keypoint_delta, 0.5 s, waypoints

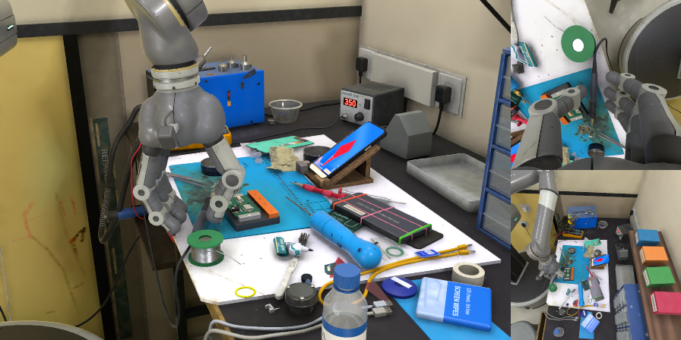R -90 348 723, 8 100 -1, -99 8 12, 29, tips 0 -28 176, 30 25 178, 0 25 178, -30 30 180. Base. Camera 381, -1 37 93, 100 1 0

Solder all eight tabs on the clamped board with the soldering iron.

R476486507508495498518500497t500500500i500500500m500500500r500496498 B500500500
